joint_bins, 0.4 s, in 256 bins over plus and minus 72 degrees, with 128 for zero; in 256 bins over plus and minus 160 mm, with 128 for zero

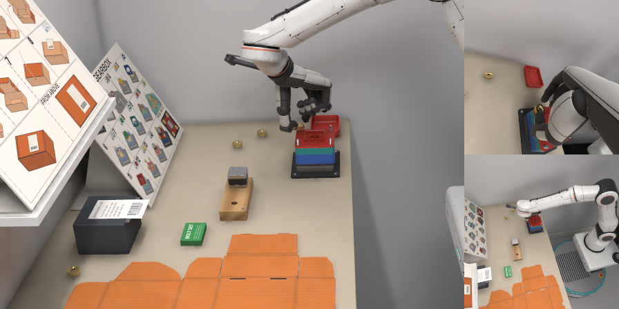R joints 17 21 99 -65 94 94, 507 -284 887, -3 -2 -100, -58 -81 4, 14, tips 24 42 155, 24 92 157, 9 62 105, -14 57 94, -31 55 84. Torso joints 405. Base. Camera 423 1434 1677, 13 -89 -44, -99 -11 -9

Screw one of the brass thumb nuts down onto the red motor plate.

134 103 161 129 62 104 19 128 131 128 129 125 128 128 128 128 128 128 128 128 128 128 128 128 128 128
